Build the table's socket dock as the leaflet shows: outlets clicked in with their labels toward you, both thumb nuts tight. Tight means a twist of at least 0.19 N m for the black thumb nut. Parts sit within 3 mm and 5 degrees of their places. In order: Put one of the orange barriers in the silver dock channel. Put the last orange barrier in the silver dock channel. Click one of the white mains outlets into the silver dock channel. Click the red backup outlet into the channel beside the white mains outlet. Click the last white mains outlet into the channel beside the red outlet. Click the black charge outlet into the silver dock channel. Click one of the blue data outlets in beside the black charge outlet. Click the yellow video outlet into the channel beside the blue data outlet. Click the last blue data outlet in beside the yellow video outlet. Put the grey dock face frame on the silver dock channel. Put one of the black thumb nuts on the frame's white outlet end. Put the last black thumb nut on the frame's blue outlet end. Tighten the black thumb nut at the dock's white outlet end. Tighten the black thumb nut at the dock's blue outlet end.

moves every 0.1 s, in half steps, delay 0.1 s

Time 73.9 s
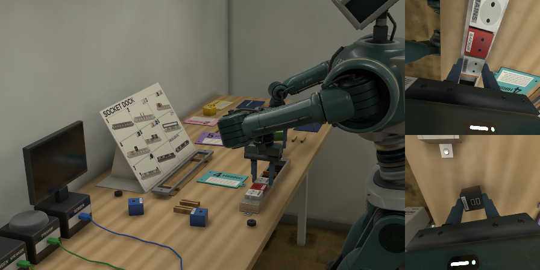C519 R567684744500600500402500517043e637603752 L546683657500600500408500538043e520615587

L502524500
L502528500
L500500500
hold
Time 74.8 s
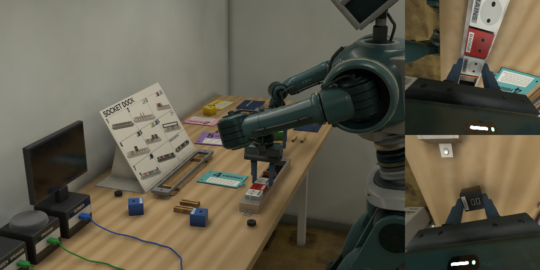C519 R566684744500600500402500517043e638603752 L546683657500600501408499538043e520615587

L502498500
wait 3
L502498500500500500523
hold
L500498500
hold
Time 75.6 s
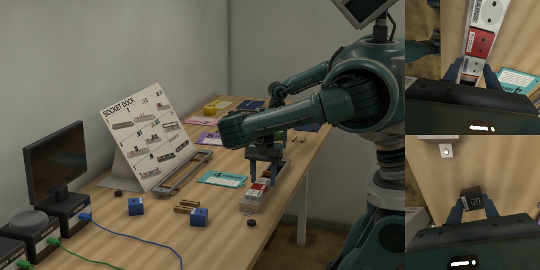C519 R567684744500600500402500517043e637603752 L546683657500600501408499539057e520615587

hold
hold
R500490500 L498488500
R500472498 L498464500
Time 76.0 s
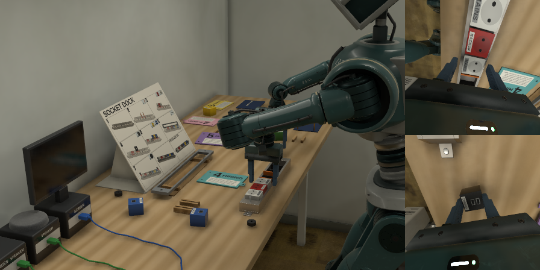C519 R567684744500600500402500517043e637603752 L546682657500600501408499538066e520615587

R496450490 L487450487500498500500
R495432474500502500500 L466450464498496500500
R490434448500506500500 L444462443498494498500
R484454419500508498500 L431482431500492498500
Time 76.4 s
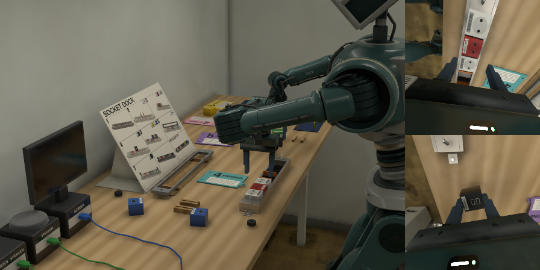C519 R566672740499600500402499519043e639601753 L541672652500600500407499536066e518610582

R478474401500508498500 L423496424500492500500
R477490395500508500500 L421500422500494500500e500480414
R477498395500508500500 L424500420498492500500
R479500393500508500500 L424500420498492500500
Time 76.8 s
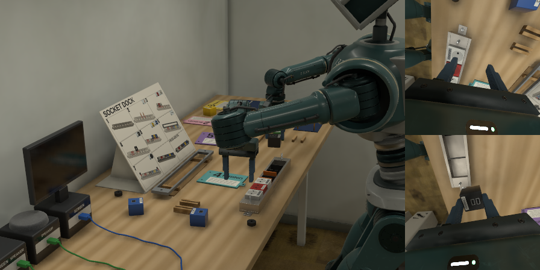C519 R561667718500600500403500525043e630603752 L523671636500600501405500531066e516606563

R479500393498508500500e423520480 L421500422500492500500
R477498393498508500500 L421500422500492500500
R477496393500510500500 L425500427498492500500
R479498393500510500500 L433500435498494500500
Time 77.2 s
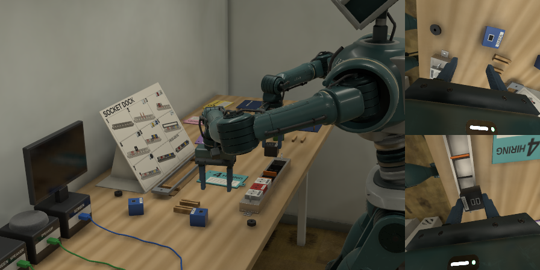C519 R555667695500600500405500531043e612608748 L506671619501600500403500525066e519603547

R479500399498508502500 L448506450500496500500
R480500409498506502500 L469516467500496502500
R485506429500506500500 L485522483
R492516458 L494520494
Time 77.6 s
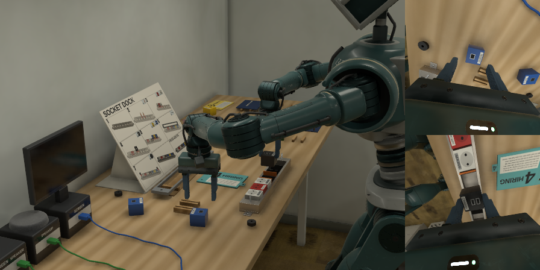C519 R550667673500600500407500536043e594614738 L496673609500600500402500522066e521603540

R495522480 L500516500
R498520492
R500514498 L500504500
R500508500
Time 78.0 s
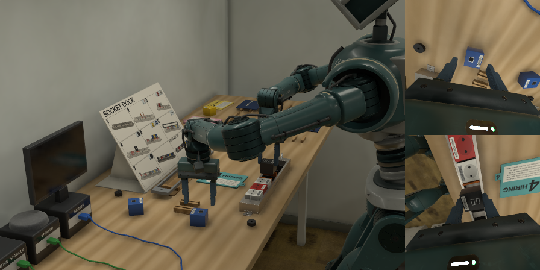C519 R550671669500600500407500537043e590617733 L496676609500600500402500522066e522604540

R500504502
R500502500
R500500500500502500500
R500500500
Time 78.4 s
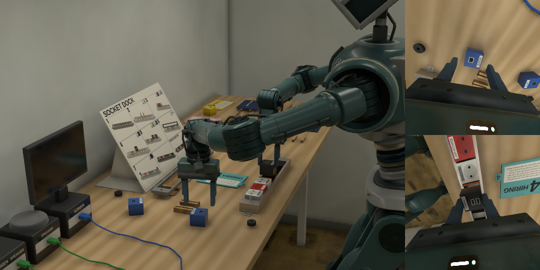C519 R549672669500600500407500538043e590617733 L496676609500600500402500522066e522604540

hold
hold
R498502502 L498512500
R498506504 L496524500e498504508
R498510502 L498532500500500498500e498506508
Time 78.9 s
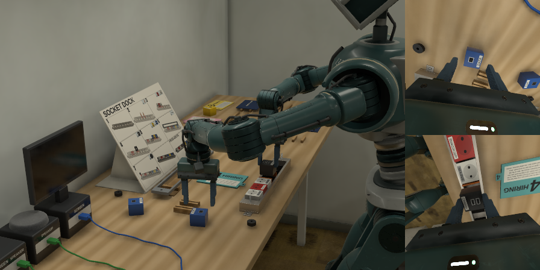C519 R549672669500600500408500538043e590617733 L495677609500600500402500522066e522605540

R500512500 L498532502
R500514500 L500526502
R500514500 L500516500
R500512500 L500508498
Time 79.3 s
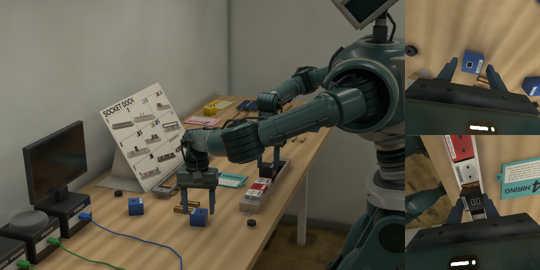C519 R549675669500600500408500538043e590619733 L495684609501600500402501522066e521607542

R500510498
R500508500
R500506500 L500500500
hold
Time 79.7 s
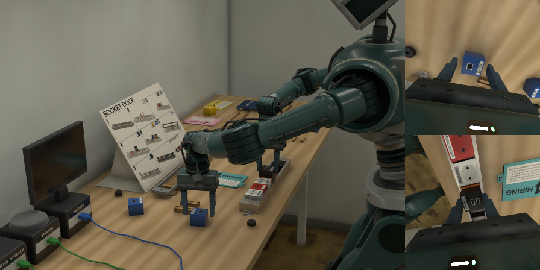C519 R549677669500600500408500538043e591620733 L495685609501600500402501522066e521607542

hold
R500500500
hold
L500500500500500500460
R500504500 L500500500500500500460
R500508500 L500500500500500500460
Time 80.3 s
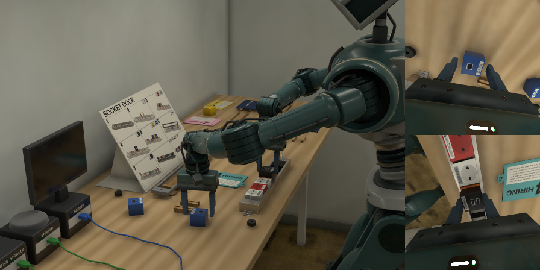C519 R549678669500600500408500538043e591620733 L495685609501600500402501522061e521607542

R500512500 L500500500500500500460
R500512500 L500500500500500500460
R500512500 L500500500500500500490
R500514500 L500500500500500500490
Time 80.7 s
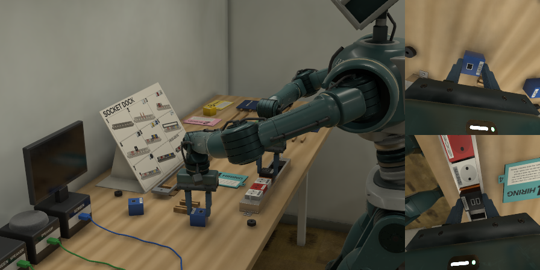C519 R549679669500600500408500538043e591621732 L495685609501600500402501522043e521607542

R502514500500502500500 L500500500500500500490
R502514500
R500518500
R500520500
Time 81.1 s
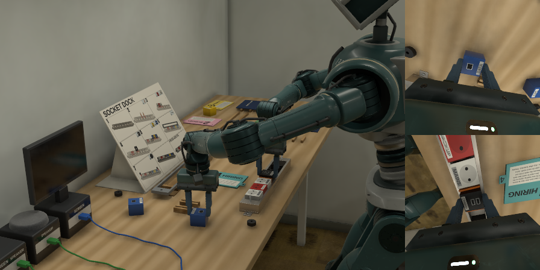C519 R549681669499600500408499539043e591621732 L495685609501600500402501522043e521607542

R502522500
R502522500
R502522500
R502528498
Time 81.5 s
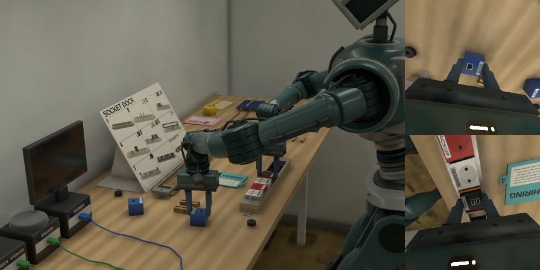C519 R549683669499600500408500539043e592622732 L495685609501600500402501522043e521607542

R500500500
hold
hold
hold
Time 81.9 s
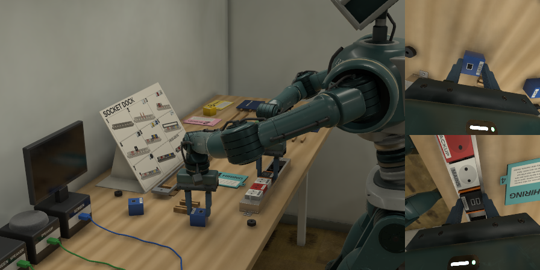C519 R549683669500600500408500539043e591622732 L495685609501600500402501522043e521607542

hold
hold
hold
R500498498
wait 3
R500498500500500500523
hold
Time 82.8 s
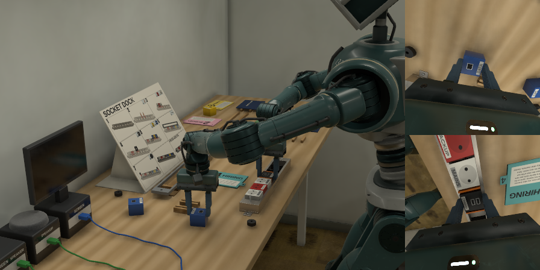C519 R549683669500600500408500539043e591622732 L495685609501600500402501522043e521607542

R500498500
hold
hold
hold
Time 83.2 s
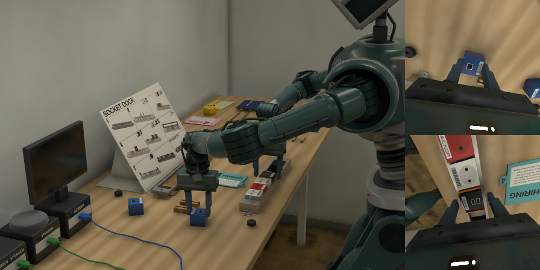C519 R549682669500600500408500539066e591622732 L495685609501600500402501522043e521607542

R500486502 L500490500
R500462502 L502470502500496500500
R503448522502510500500 L506448508500480500500
R505448556504524502500 L511434517500456500500
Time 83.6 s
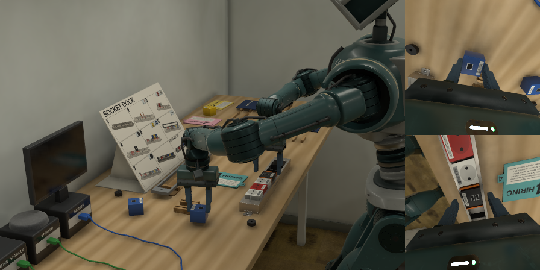C519 R549677670500600500408500540066e591620733 L495680609501600500402501518043e521606541

R508462588508536502500 L517436527500434500500
R511482609510546504500 L521454533498418500500
R513496619510550506500 L522470535498412500500e491494520
R513500621510552506500 L523480533500412500500e491494522
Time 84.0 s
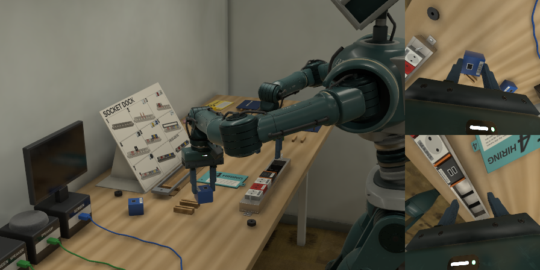C519 R551670690497600506424494565066e601614742 L499668615500600500406500466043e520603543

R513500621510552508500 L523486533500412500500e493500520
R511500619510550510500 L521490533500410500500e493504524
R513500621512550511500 L522492535500410500500e493506526
R513500621509550512500 L522494535500410500500e493506528
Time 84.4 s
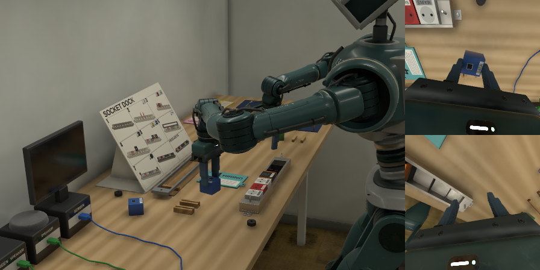C519 R555670717494599514456485588066e619609749 L504665623501600500448500414043e518602548

R511498621509550514500 L522494535500410500500
R511498621507550514500 L522494535500412502500
R511498619507550514500 L521496533500414502500
R513498621507550516500 L519494531502418500500
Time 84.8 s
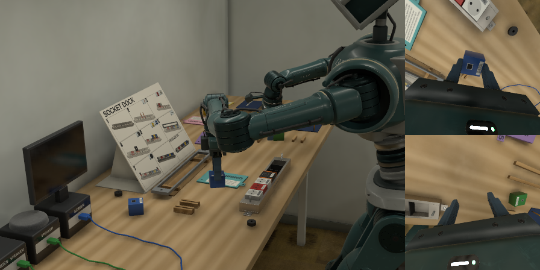C519 R558670744492597523495477597066e633605752 L509664630500600500513500401043e517604554

R511498621507550518500 L517494527502430500500
R513498619507548518500 L513496521500444500500
R511498619507548520500 L509498512500462500500
R511498621507548520500
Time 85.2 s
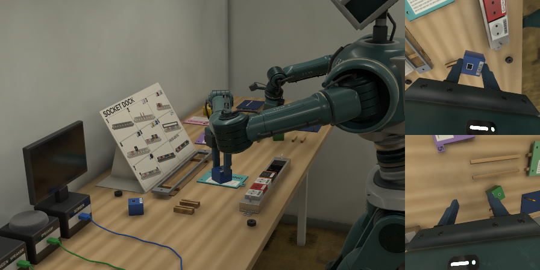C519 R561669771489594531535474590066e640602752 L513663635500600500559500419043e517607559

R513498621505548522500
R511498621505546524500 L500500502500500500500
R511498621505546524500e486502501
R511498621505546524500e478502501 L500500500
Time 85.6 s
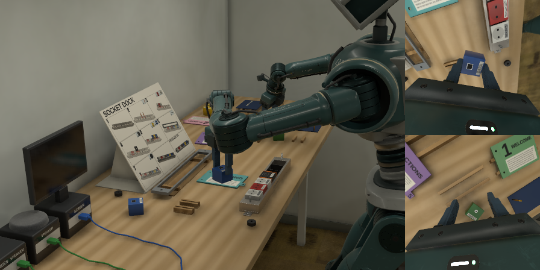C519 R564669798486591539569480570066e642602752 L513663636500600500562500421043e517607560

R509496617505544526500
R507498606505540524500
R506498592505536522500
R505498574503528518500
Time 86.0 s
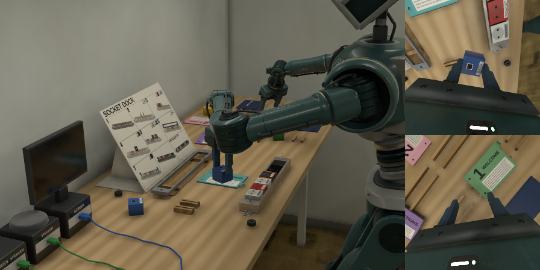C519 R567668823484587547590493543066e636604752 L513663636500600500561500421043e517607560

R502498548501518512500
R499498520
hold
hold
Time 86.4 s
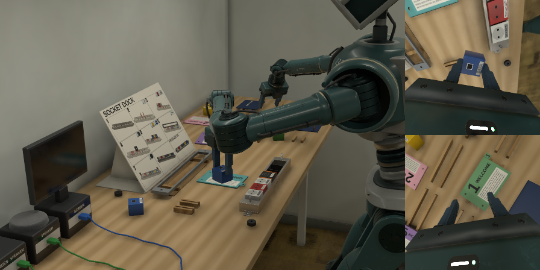C519 R568668832483585549595500532066e629606752 L513663636500600500561500421043e517607560

hold
hold
hold
B500498501
B499496503
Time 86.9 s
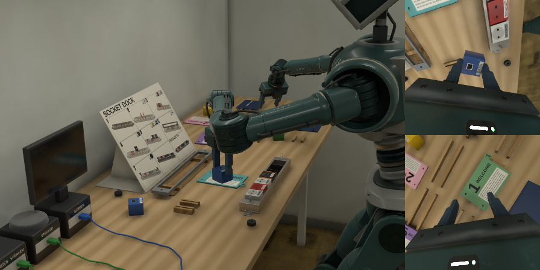C519 R568668832483585550595500533066e629606752 L513663636500600500561500421043e517607560

B498493505
B497489507
B497486510
B497483512
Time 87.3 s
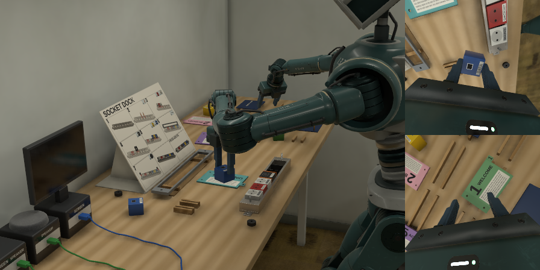C519 R567668834482585549594500534066e629606754 L515663637500600501563500422043e519607561

B496481513
B495478515
B494475517
B494473518
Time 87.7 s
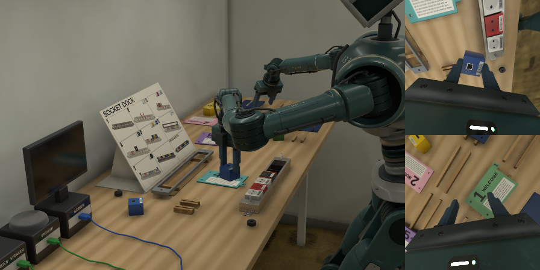C519 R562668838480585548592500538066e628606761 L520663640500600501566500425043e527607564

B494471520
B494469521
B493467523
B492466524
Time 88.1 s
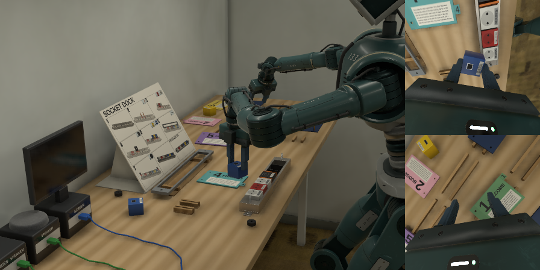C519 R556668845477585547590500544066e627606772 L526663644500600501571500429043e537607569

B492465525
B493463525
B492462526
B492462526
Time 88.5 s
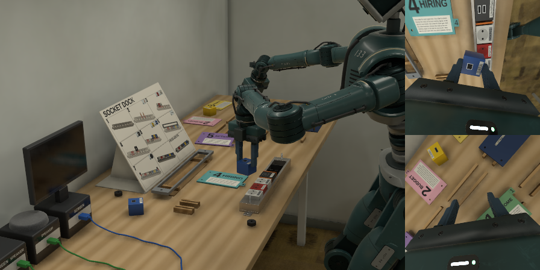C519 R547668853474585545586500551066e624606786 L533663650500600501576500435043e550607576

R500500500 B492461526
B492461527
B492461527
B492462526
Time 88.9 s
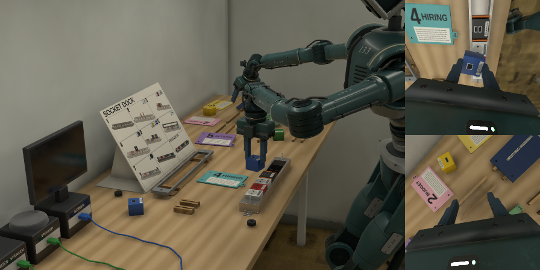C519 R538668861470585543581500558066e620606800 L540663658500600500581500442043e563607585

B492462526
B492463526
B492464525
B493466523
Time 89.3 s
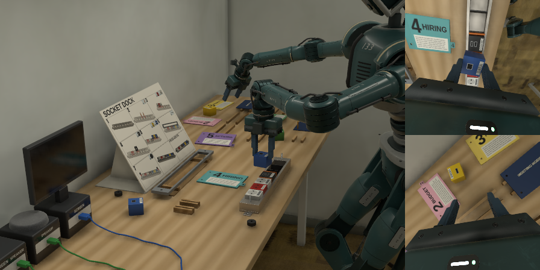C519 R528668867467585540577500564066e614606813 L547663665500600500586500448043e576607594

B493468522
B494469522
B494471520
B494473518
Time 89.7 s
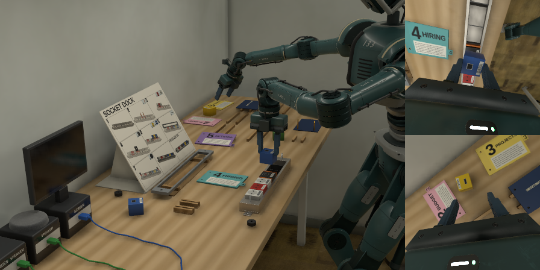C519 R519668872464585538572500569066e609606824 L552663672500600500589500454043e586607603

B494475517
B495478516
B496481514
B497483511
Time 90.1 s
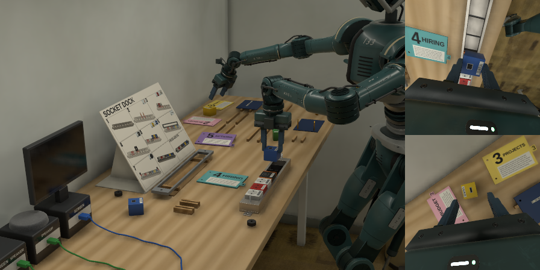C519 R512668876462585536568500573066e604606833 L555663677500600500591500459043e593607611

B497486509
B497489507
B498493505
B499496503
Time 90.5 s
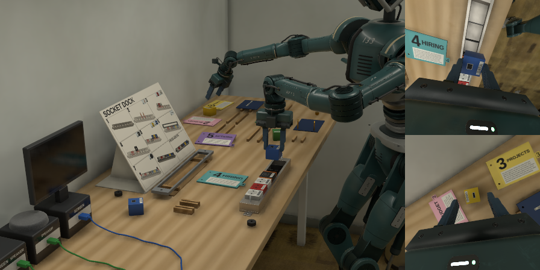C519 R509668878461585535566500575066e601606838 L557663680500600500592500461043e597607615

hold
hold
L500504502
L500526510
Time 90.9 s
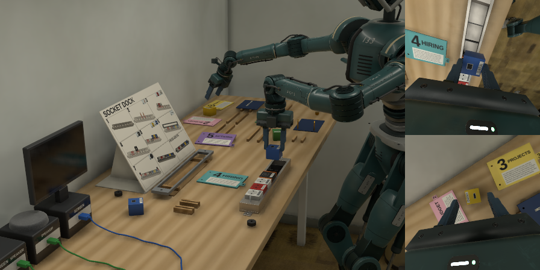C519 R508668877461585535566500575066e601606838 L557663680500600500592500462043e597607616

L499548518
L499542514
L500522504
L502510500
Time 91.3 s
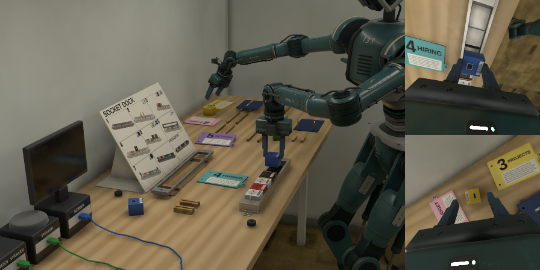C519 R508668878461585535566500575066e601606838 L557671683500600500592500462043e597611618

L500506500
L500504500
hold
hold
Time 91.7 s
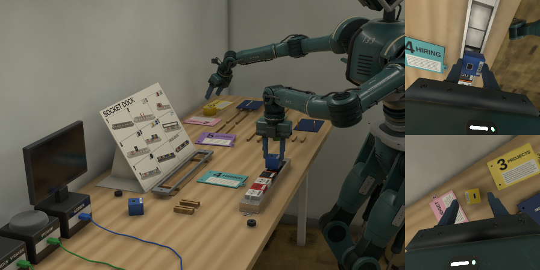C519 R508668878461585535566500575066e601606838 L557672683500600500592500462043e597612619

L500500500
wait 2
R496514502 L494504500
R492528504 L490506500498500498500
R490536504 L494510500
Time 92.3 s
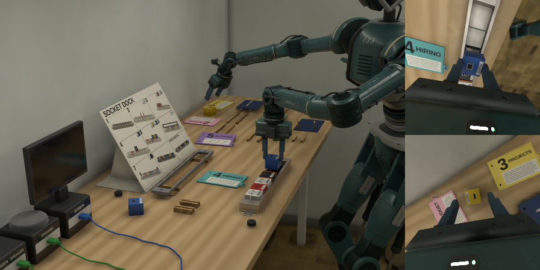C519 R507670878461585535566500575066e600607838 L556673683500600500592500462043e597612619

R490538506500500502500 L498512500500500500500
R492540506 L500516498
R494538504 L500516498
R496530502 L500512500
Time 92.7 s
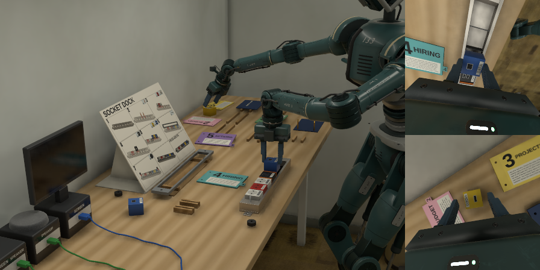C519 R506679879460585535566500575066e595611832 L556676683500600500592499462043e597613620

R498520500 L500508502
R500510500 L500508502
L500506500
hold
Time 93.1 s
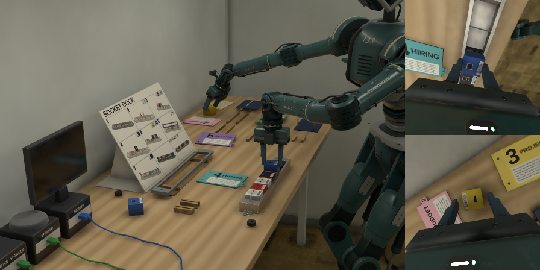C519 R505682879460585535566500575066e592614829 L556678683501600500592499462043e597614620

hold
L500500500
hold
R500500500500500500460 L500504500
R500500500500500500460 L500508500
R500500500500500500460 L500510500
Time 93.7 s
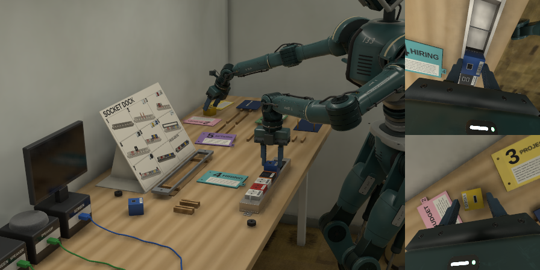C519 R505682879460585535566500575058e592614829 L556679683501600500592499462043e597615620

R500500500500500500460 L500510500
R500500500500500500460 L500512498
R500500500500500500490 L500516498
R498500500500500500490 L500516498
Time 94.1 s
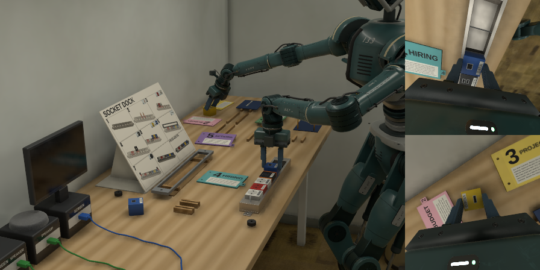C519 R505682879460585535566500575043e592614829 L556680683500600500592500462043e597616620

R500500500500500500490 L500514498
L500516498
L500520498
R498500500 L502524498
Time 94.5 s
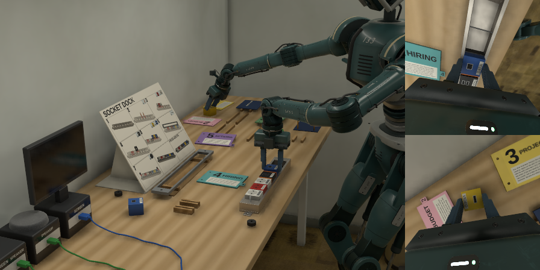C519 R505682879460585535566500575043e592614829 L556682683500600500592500462043e597616621

L502522498
L500522498
L500526498
L498502500500500500500
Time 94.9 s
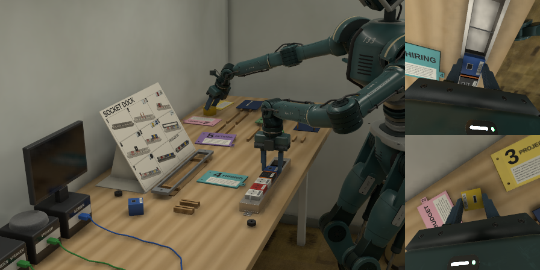C519 R505682879460585535566501575043e592614829 L556683683500600501592500462043e598617621

L500502500
hold
hold
hold
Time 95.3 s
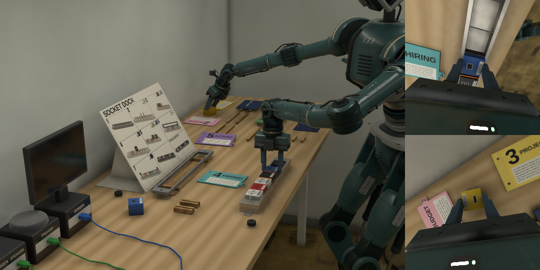C519 R505682879460585535566500575043e592614829 L556683683500600501592500462043e598617621

hold
L500500500498500500500
L500498500
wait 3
L500498500498500500523
hold
hold
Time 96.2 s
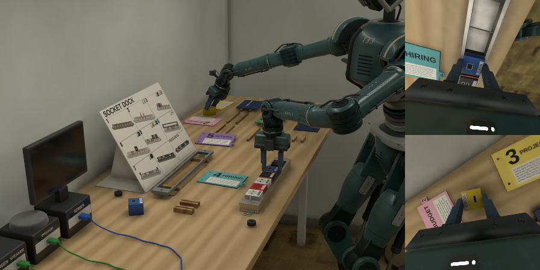C519 R505682879460585535566500575043e592614829 L556683683500600500592500462045e598617621

hold
hold
hold
R500490500 L500486498
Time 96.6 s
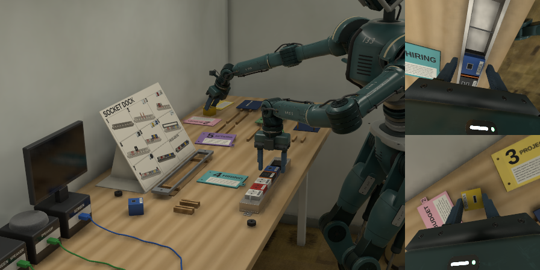C519 R505682879460585535566500575043e592614829 L556683683500600500592500462066e597617621

R502472498 L500462498
R507448488500496496500 L499448478500512500500
R515432471500488492500 L497448444500532500500
R528436445501476486500 L494462412500550498500
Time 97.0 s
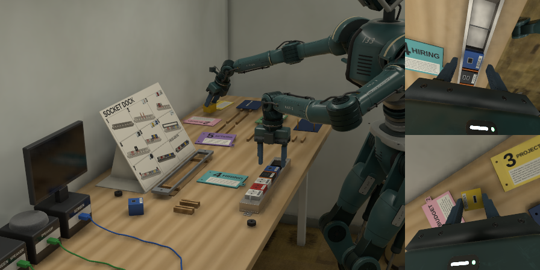C519 R506676878461585534565500576043e595610833 L555676681500600499591500458066e598614619

R542458416501464478500 L495480392500562498500
R551482398501456474500 L493494382500566498500e551470440
R553494394501454474500 L491498379500568500500
R555500392499452474500 L493498380500568500500
